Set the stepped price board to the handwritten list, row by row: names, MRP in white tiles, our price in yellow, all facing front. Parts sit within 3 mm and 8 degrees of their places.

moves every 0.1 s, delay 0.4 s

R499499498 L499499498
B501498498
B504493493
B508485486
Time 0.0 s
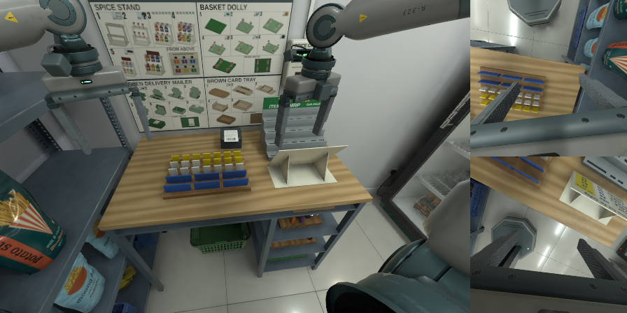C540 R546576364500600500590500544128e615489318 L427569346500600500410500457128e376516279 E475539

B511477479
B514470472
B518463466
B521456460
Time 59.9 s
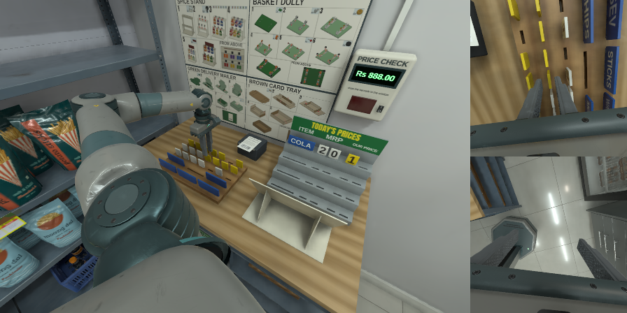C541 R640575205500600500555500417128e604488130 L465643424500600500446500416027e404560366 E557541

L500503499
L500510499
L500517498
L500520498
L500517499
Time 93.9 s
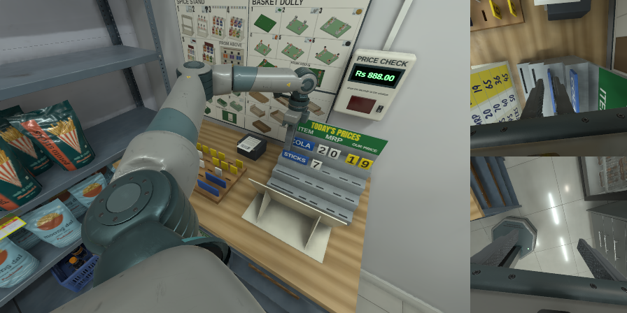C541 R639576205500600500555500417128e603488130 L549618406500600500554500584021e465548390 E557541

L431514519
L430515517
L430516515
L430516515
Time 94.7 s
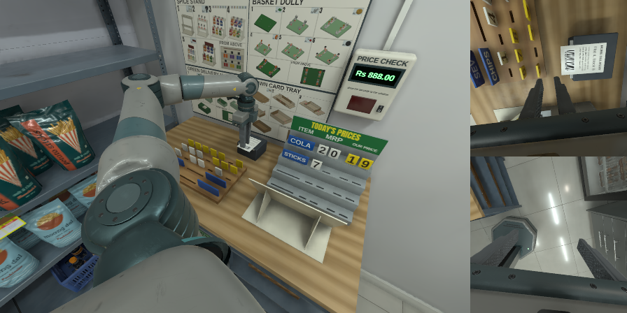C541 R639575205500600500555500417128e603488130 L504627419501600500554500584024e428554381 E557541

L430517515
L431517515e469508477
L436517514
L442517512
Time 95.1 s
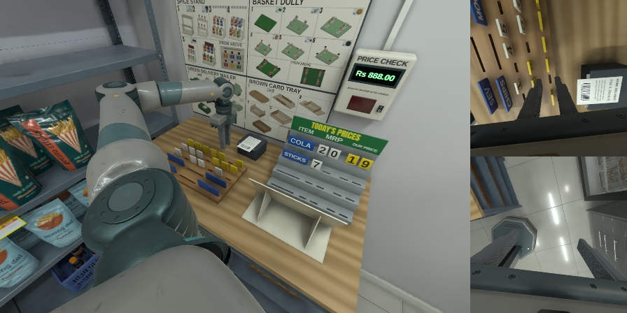C541 R640575205500600500555500417128e603488130 L482633424500600500554500584027e414557373 E557541

L457516508
L472514505
L486509501
L494504500
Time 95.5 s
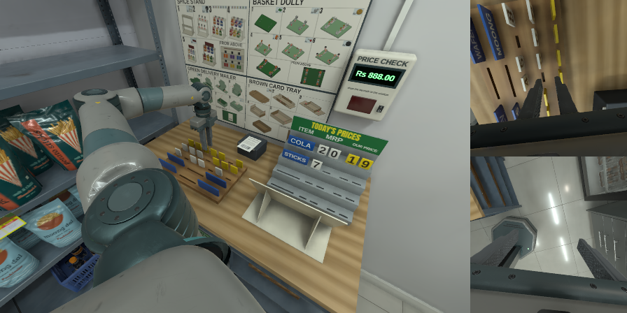C541 R640575205500600500555500417128e604488130 L461639429500600500554500584027e405559366 E557541

hold
hold
hold
hold
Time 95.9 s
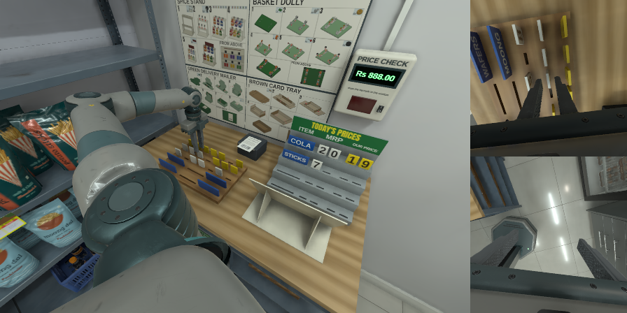C541 R640575205500600500555500417128e604488130 L454643431500600500554500584027e403559364 E557541

hold
hold
L501498498
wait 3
L500507499
L500514499
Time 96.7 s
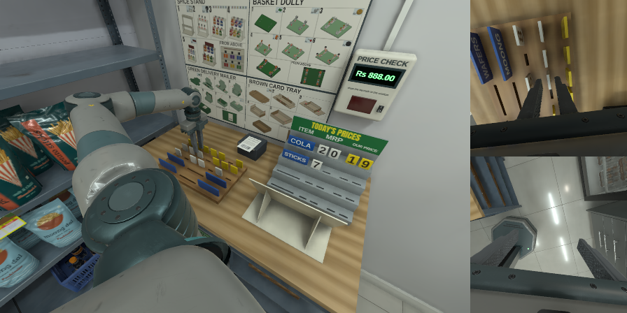C541 R640575205500600500555500417128e604488130 L454643431500600501554500584027e402559364 E557541

L500520498
L500520499
L500514499
L500507499500499500500
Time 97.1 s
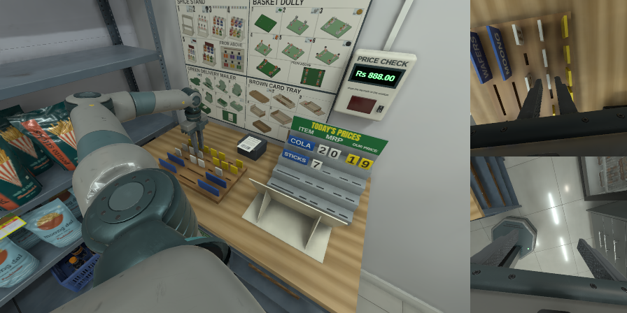C541 R640575205500600500555500417128e604488130 L454645431500600500554500584027e403559365 E557541

hold
L500499498500500500473
hold
hold
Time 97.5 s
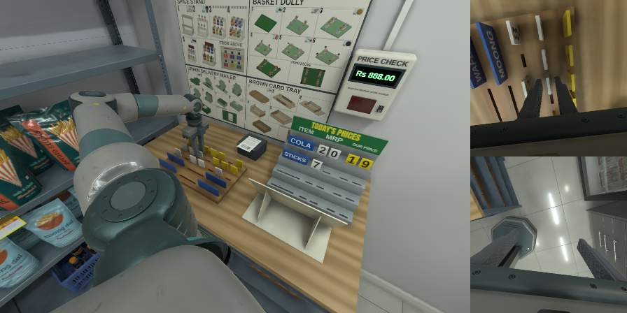C541 R640575205500600500555500417128e604488130 L454651431500600500553500584027e404559366 E557541

hold
L499497499
L499490499
L500480499
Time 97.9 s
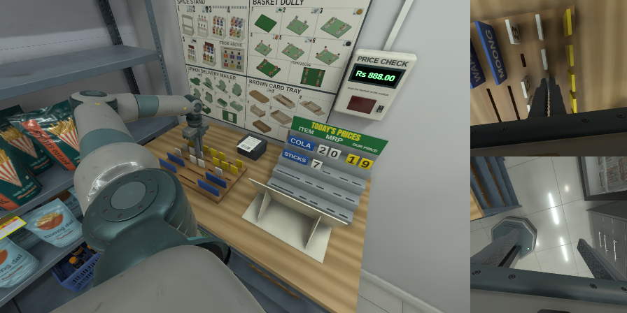C541 R640575205500600500555500417128e604488130 L454651430500600500553500584005e404559366 E557541

L503467498
L507457496500501500500e496502496
L512458494500506500500
L516465492499512500500
L521474491499518500500
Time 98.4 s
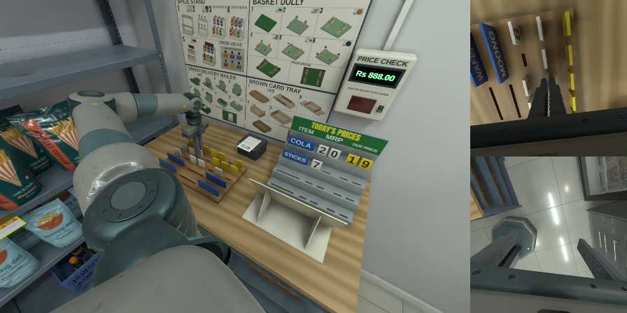C541 R640575205500600500555500417128e604488130 L454646430500600500553500585005e403559365 E557541

L526479490500522500500
L531482488500524500500
L535483485500524500500
L538485484500524500500
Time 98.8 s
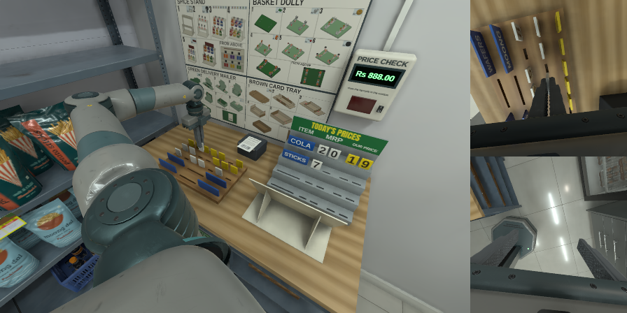C541 R640575205500600500555500417128e604488130 L459634429500600500562500578005e403559365 E557541

L540486483500524500500
L540488483500525500500
L538489484499525499500
L538490484499525499500
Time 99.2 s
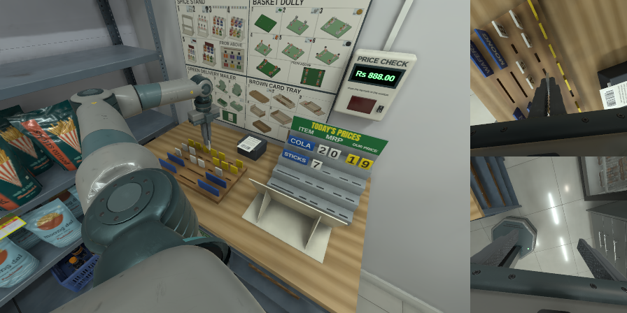C541 R640575205500600500555500417128e604488130 L470629425500600500581500559005e407558368 E557541

L537491485500524499500
L537491485500525500500
L537491485500525500500
L537490485500525500500
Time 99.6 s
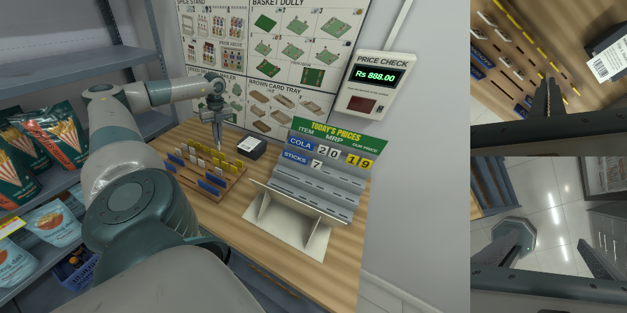C541 R640576205500600500555500417128e603488130 L483626420500600500594500534005e412556372 E557541

L537490484500525500500
L537490484500524500500
L537491484500524499500
L538491485500525499500
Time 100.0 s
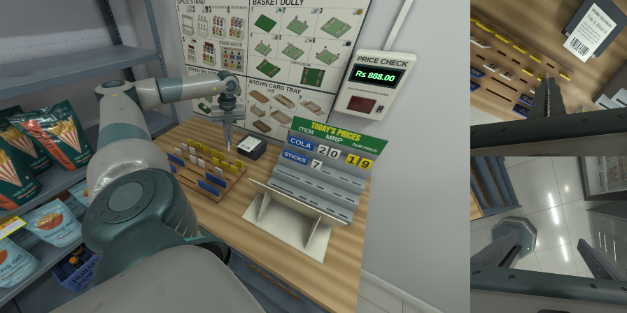C541 R640575205500600500555500417128e603488130 L495623416500600500600500507005e419555377 E557541

L537490485500525499500e530492512
L537490485500525500500e532491512
L537490485500525500500e532490511
L537491485500525500500
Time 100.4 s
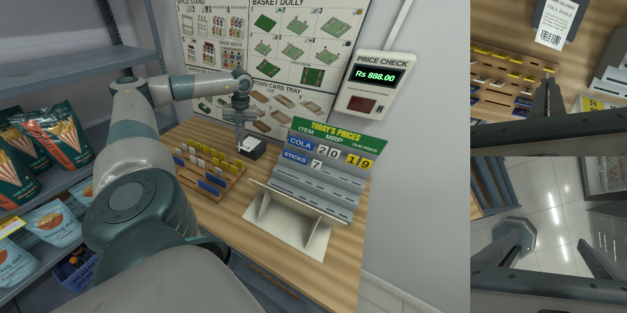C541 R640575205500600500555500417128e603488130 L507620411500600500598500479005e428554381 E557541

L537490485500525499500
L537490485500525499500
L537490485500524499500
L537491485500524500500
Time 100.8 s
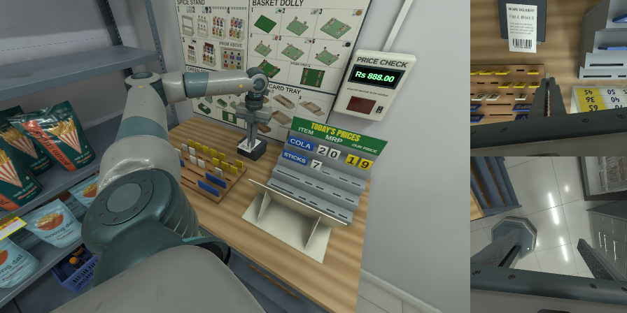C541 R639576205500600500555500417128e603488130 L519618407500600500588500452005e437551385 E557541

L537491485500525500500
L537491485500525500500
L537490485500525500500
L537490485500525500500
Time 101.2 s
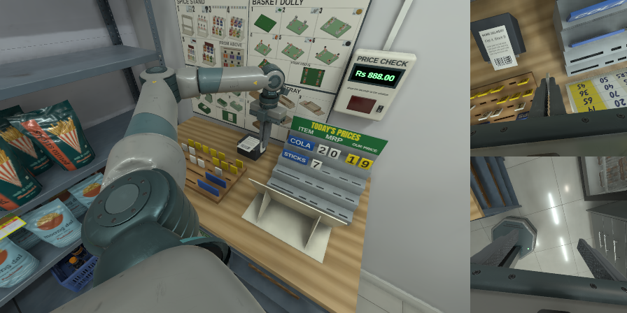C541 R639575205500600500555500417128e603488130 L532615403500600500571500430005e448549387 E557541

L537490485500525500500
L536491485500525499500
L536491485500525499500e537490500
L537491484500525499500e538490499
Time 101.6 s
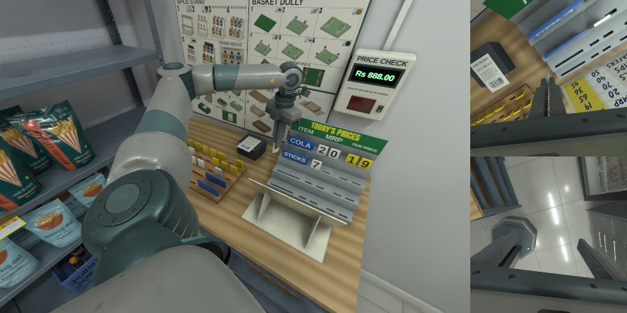C541 R639575205500600500555500417128e603488130 L544612398500600500549500413005e459547389 E557541

L537490485501524500500e541490498
L537490485501524500500
L537490485500525500500
L538491485500525499500
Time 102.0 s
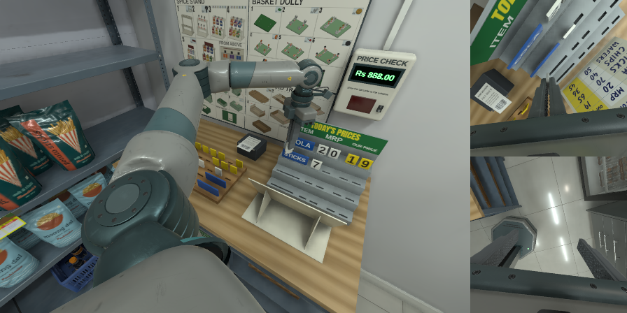C541 R639575205500600500555500417128e603488130 L556609394500600500522500402005e471544390 E557541

L538492485500525499500
L537495485500524499500
L535497485500524500500
L531501487500524500500
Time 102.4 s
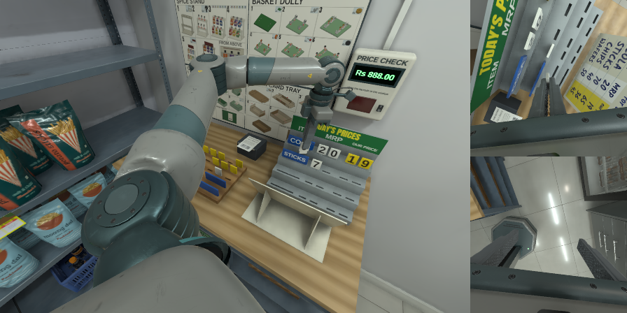C541 R639575205500600500555500417128e603488130 L568606389500600500494500400005e483542389 E557541

L528504488500524499500
L524509490500521499500
L521515491501517499500
L517527493501511500500
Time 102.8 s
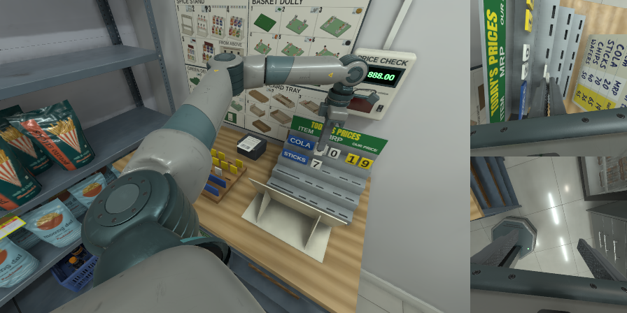C541 R639575205500600500555500417128e602488130 L580605385500600500467500406005e495541387 E557541

L513538495
L508537497
L503530498
L500517499500500499500
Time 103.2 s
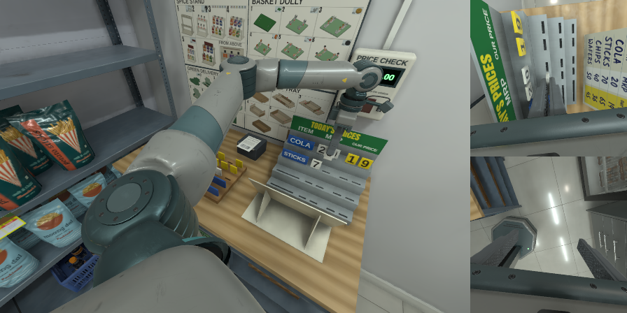C541 R639575205500600500555500417128e602488130 L588610382500600500448500414005e503544385 E557541

hold
hold
hold
hold
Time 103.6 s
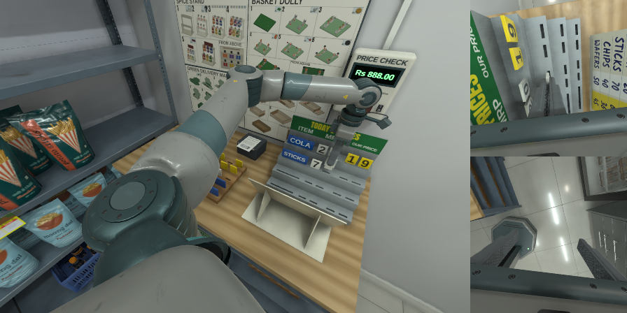C541 R639575205500600500555500417128e602488130 L590621381500600500447500415005e505549385 E557541

hold
hold
L498499500
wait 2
L498502500
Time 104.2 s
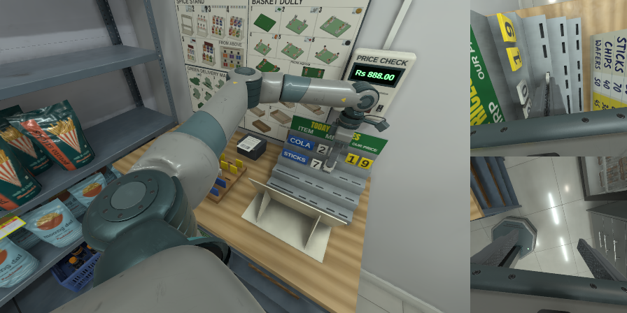C541 R639575205500600500555500417128e602488130 L590621381500600500447500415005e505549385 E557541

L498506500
L498510500
L498512500
L499511500
L499509500500500500513
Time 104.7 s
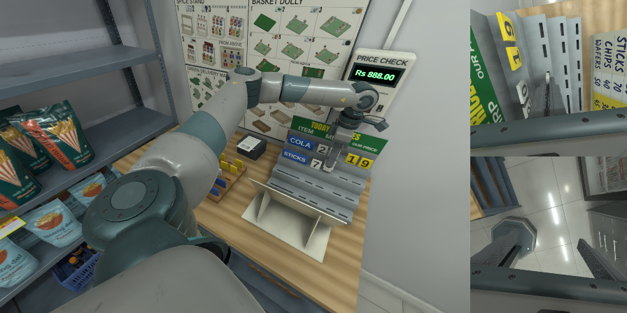C541 R639575205500600500555500417128e602488130 L590622382500600500447500415005e504550385 E557541

L499505500
hold
hold
L499498499
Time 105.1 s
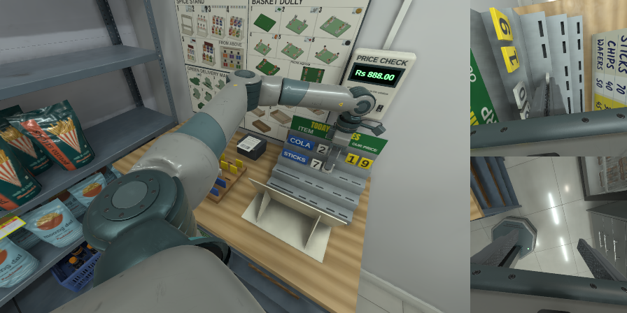C541 R639575205500600500555500417128e602488130 L590626382500600500447500415006e504552385 E557541

L499492499e502494499
L497483501
L485475507
L469472514500500500503
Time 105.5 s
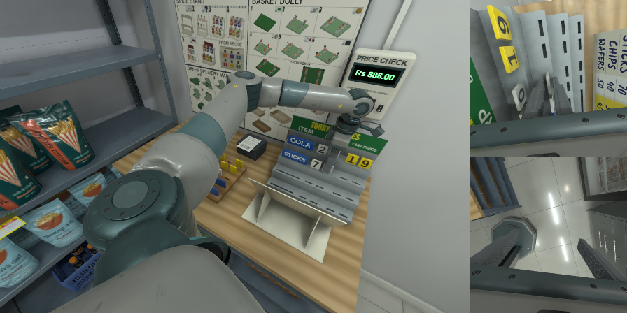C541 R639575205500600500555500417128e602488130 L590627382500600500447500415018e505552385 E557541

L452477521
L441485526
L436493529
L434497529
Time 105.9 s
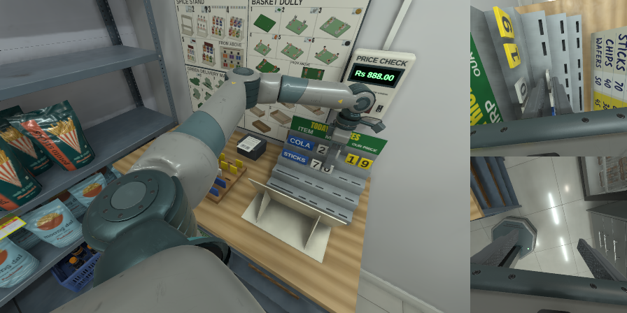C541 R639576205499600500555500417128e602488130 L586621383500600500447500415021e500549386 E557541

L433500528
L432503526500500501503e439503502
L432507524e439504499
L431511521
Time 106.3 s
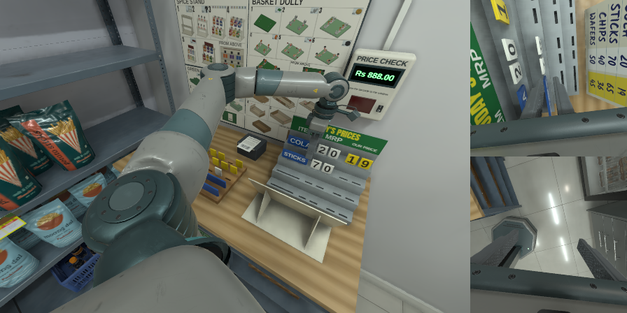C541 R639575205500600500555500417128e603488130 L567617392501600500447500415021e481548390 E557541

L431515516
L431520512
L432524508
L433527505500500500503
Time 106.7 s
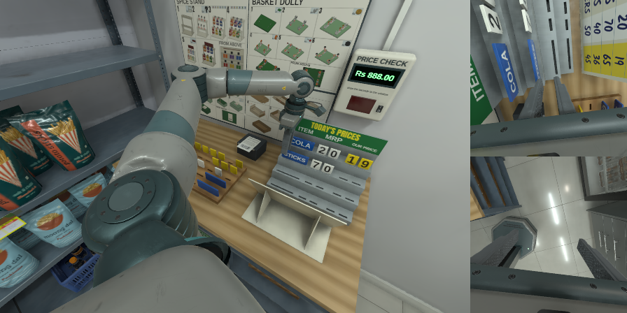C541 R639576205500600500555500417128e603488130 L545619400500600500447500415024e460550390 E557541

L434530501
L436532499
L441533498
L448531497
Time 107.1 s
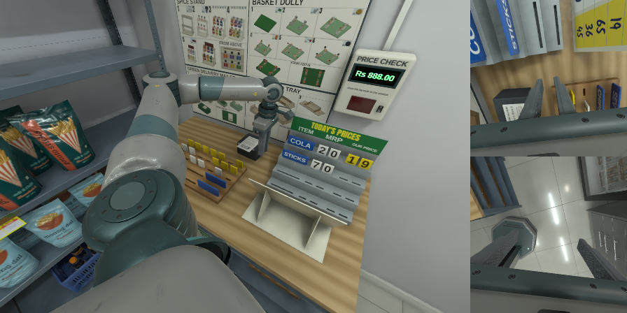C541 R639576205500600500555500417128e603488130 L523627404500600500447500415027e440554386 E557541

L461526498
L475520498
L488512498
hold
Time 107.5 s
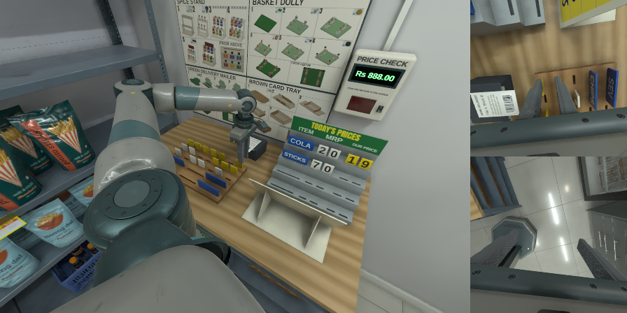C541 R640576205500600500555500417128e604488130 L504638403500600500447501415027e423556379 E557541

L498501499
hold
hold
hold
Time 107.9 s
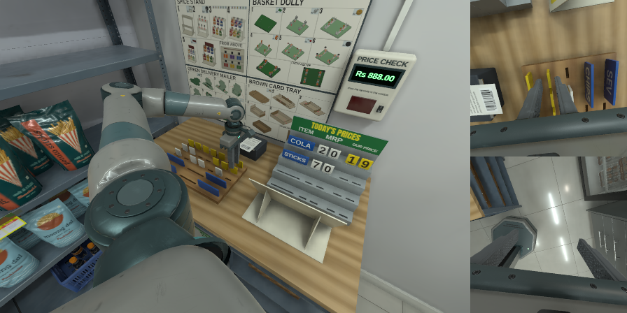C541 R640576205500600500555500417128e604488130 L498643403500600500447500416027e419557376 E557541

L500506499
L500514498
L500520498
L500520498
L500514499500500500500
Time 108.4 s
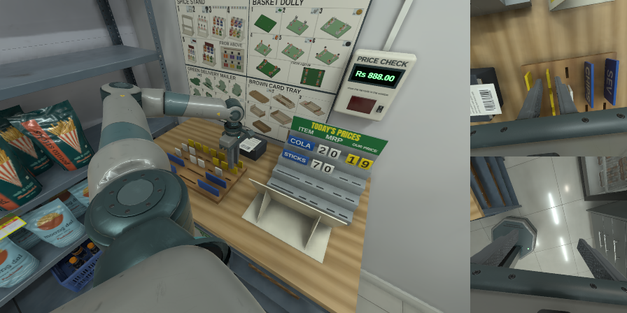C541 R640576205500600500555500417128e603488130 L498643403500600500447500415027e419557376 E557541

hold
hold
L499499499500500500473
hold
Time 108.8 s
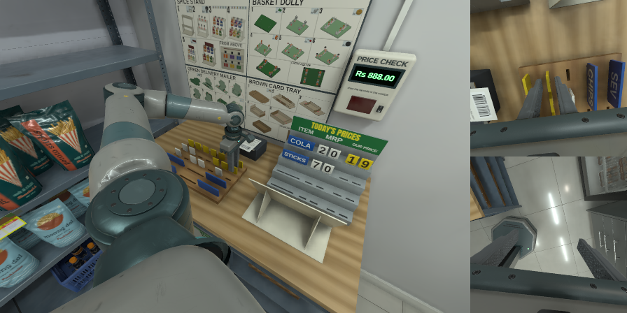C541 R640576205500600500555500417128e603488130 L498650403500600500447500415027e420558377 E557541

hold
hold
L500497499
L500491499
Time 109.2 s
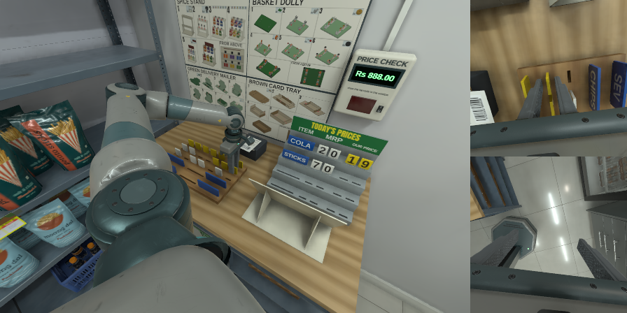C541 R640576205500600500555500417128e603488130 L498651403500600500447500415005e421558377 E557541

L500481499
L502468498
L505458497500499500500
L509460495500495500500
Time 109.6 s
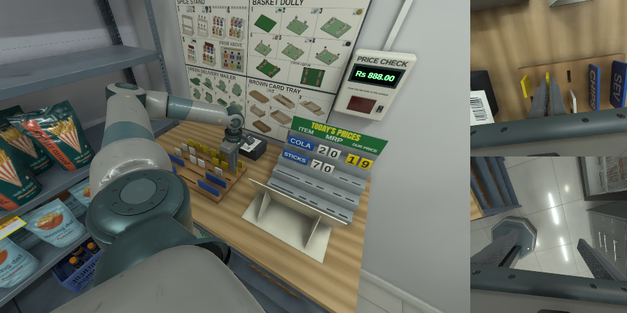C541 R640576205500600500555500417128e603488130 L498650403500600500447500415005e421558377 E557541

L513468495500489500500
L516477494500483500500
L519482494500479500500
L521484493500477500500
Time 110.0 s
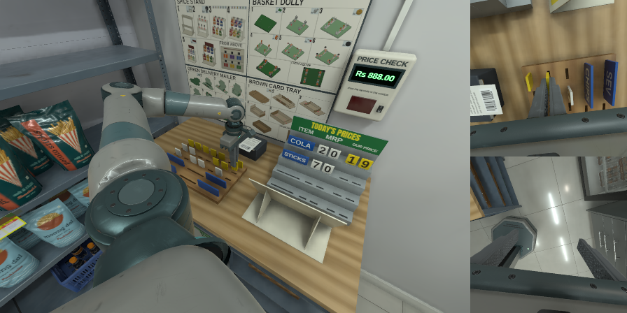C541 R640576205500600500555500417128e603488130 L499639402500600500448500415005e419556377 E557541

L523485492500476500500
L526485491500476500500
Re501500502 L528486490500476500500e526495512
L531488489500476500500
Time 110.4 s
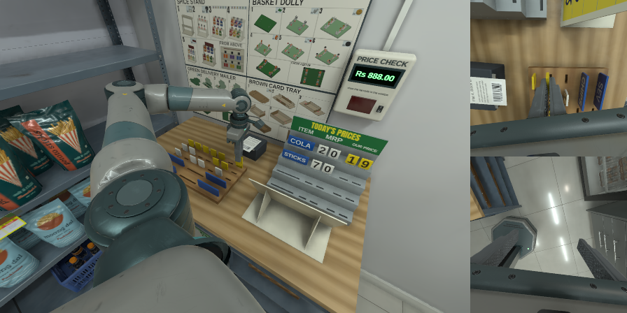C541 R640576205500600500555500417128e603488130 L505633401500600500467500406005e423556379 E557541

L532489490500476500500
L531490490500476500500
L530491490500476500500
L529491490500475500500
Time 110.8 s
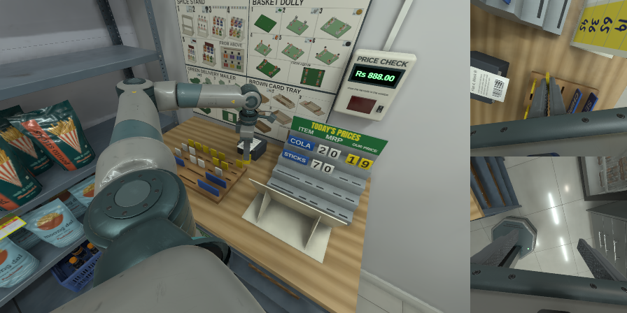C541 R640576205500600500555500417128e603488130 L514628398500600500494500400005e431555382 E557541

L529491490500475500500
L528492490500475500500
L529492490500475500500
L528492491501475500500e529493506
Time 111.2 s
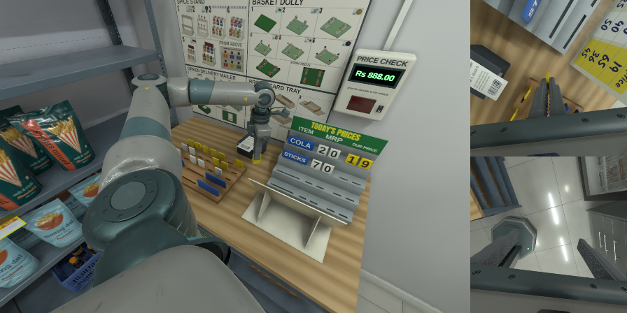C541 R639575205500600500555500417128e603488130 L524626396500600500521500402005e440554385 E557541

L528491491501476500500
L528491491501476499500
L528492490500476499500
L529492490500475499500
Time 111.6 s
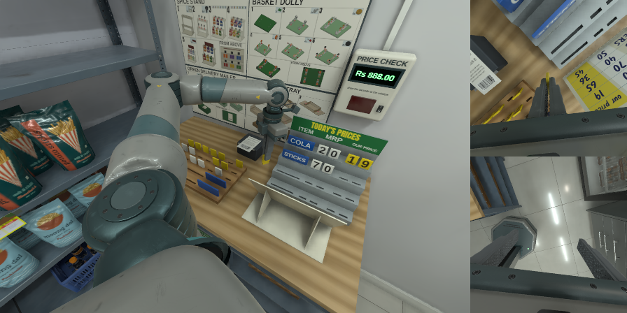C541 R639575205500600500555500417128e603488130 L533623393499600499548500412005e449552388 E557541

L529492490500475500500
L529492491500475500500
L528492491500475500500
L528491491500475500500
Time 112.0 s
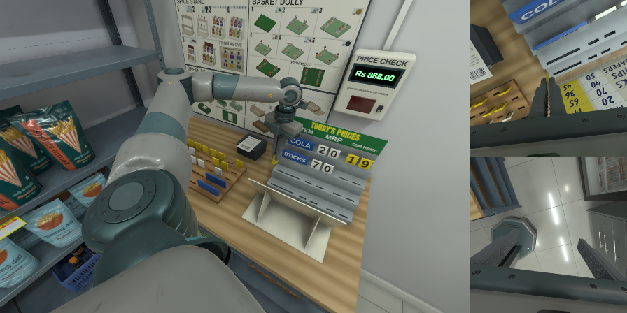C541 R639575205500600500555500417128e603488130 L543621390500600500570500429005e458551389 E557541

L528491490500476500500
L528491490500476500500e533491499
L529492491501476500500e531493499
Re503501502 L529492491501475499500e531493498
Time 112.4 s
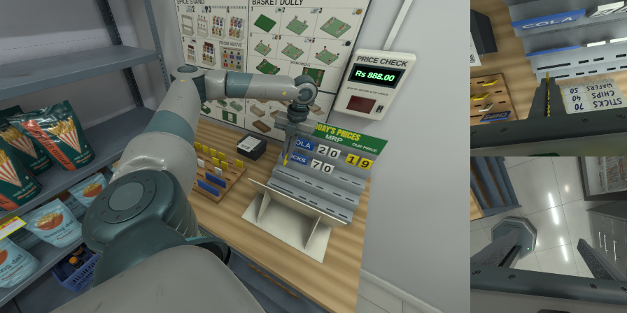C541 R639576205500600500555500417128e603488130 L552619388500600500587500451005e467549390 E557541

L528492491500475499500
L528492490500475499500
L528491490500475500500
L528491490500476500500
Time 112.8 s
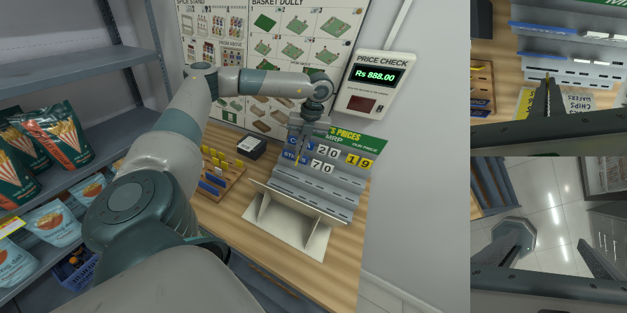C541 R639576205500600500555500417128e603488130 L562616385500600500597500477005e477547390 E557541

L528492491500476500500
L528492491500476500500
L528492491501475500500
L530491490501475500500
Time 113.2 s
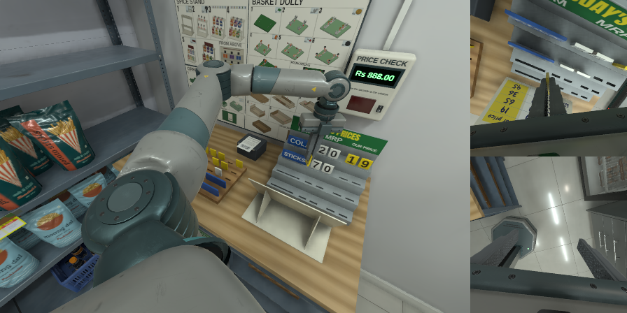C541 R639576205500600500555500417128e603488130 L571614382500600500600500505005e486546389 E557541

L531491490501476500500
L531492490500476499500
L531494490500476499500
L529496491500476499500
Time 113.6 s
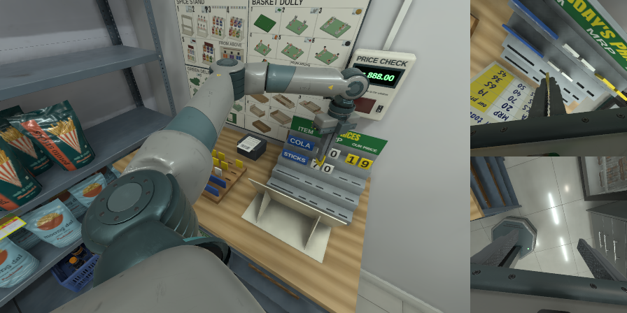C541 R639576205500600500555500417128e603488130 L581612379500600500594500533005e496544387 E557541

L527498491500476500500e530495488
L523501492500475500500
L521502493501476500500
L518505494501477500500
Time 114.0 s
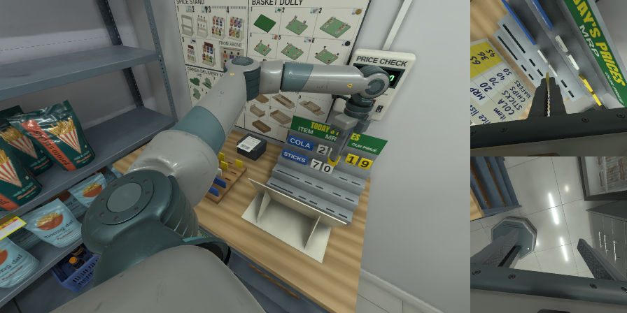C541 R639576205500600500555500417128e603488130 L591610376500600500582500557005e506543384 E557541

L516509495500480499500
L513519495500486499500
L511528496
L507530497
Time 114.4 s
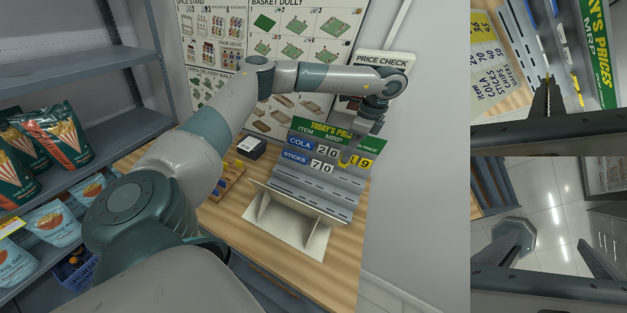C541 R639575205500600500555500417128e602488130 L599610374499600500564500577005e514541381 E557541

L503525499
L500516500
hold
hold
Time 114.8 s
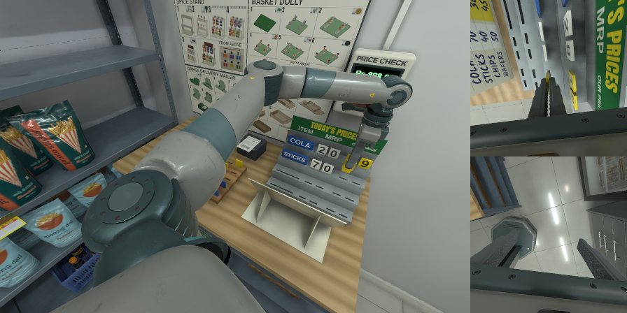C541 R639575205500600500555500417128e603488130 L603618373500600500554500584005e518545380 E557541

hold
hold
L499502499
L499505499
